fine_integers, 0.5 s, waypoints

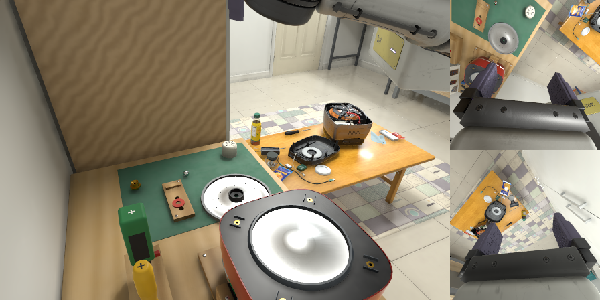R 472 -338 411, 6 7 -100, 100 6 7, 94. L 438 90 457, 1 -2 -100, -61 -79 1, 94. Base. Camera 377 841 558, 14 -82 -55, -99 -17 -1
47219,-33839,41059,-21506,-22797,-1487,9400,43843,9002,45727,29647,-10035,269,9400,0,0,0

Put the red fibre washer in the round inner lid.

47247,-33876,41109,-21508,-22801,-1463,9400,43831,8963,45722,29640,-10030,303,9400,2866,1790,-1110
